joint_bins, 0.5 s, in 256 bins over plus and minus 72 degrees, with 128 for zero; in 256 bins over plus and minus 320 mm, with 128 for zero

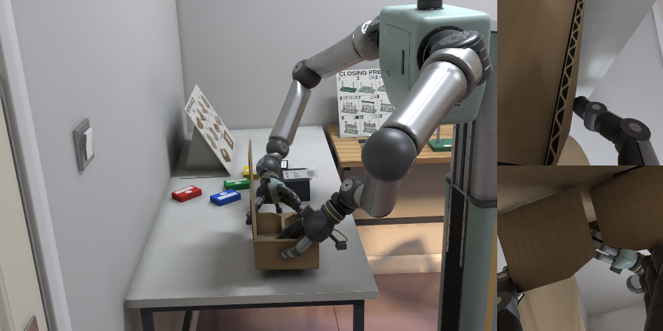R joints 55 49 -109 88 8 39 -30, 456 -59 881, 7 97 -23, -97 12 21, 126, tips 0 -74 145, 23 74 146, 0 73 147, -23 74 146. L joints 69 44 -140 124 51 -66 -22, 466 173 878, 75 -6 -66, 12 99 5, 8, tips 0 1 140, 23 -26 146, 0 -26 146, -23 -26 145. Torso joints 824. Base. Camera 657 1471 1598, -8 -94 -34, -99 11 -6

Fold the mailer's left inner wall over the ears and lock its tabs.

128 128 128 128 128 128 128 255 128 128 128 128 128 128 128 128 128 128 128 128 126 130 130 128 130 130 125 13 128 130 129 128 129 128 128 128 128 128 128 128 128 128 128 128
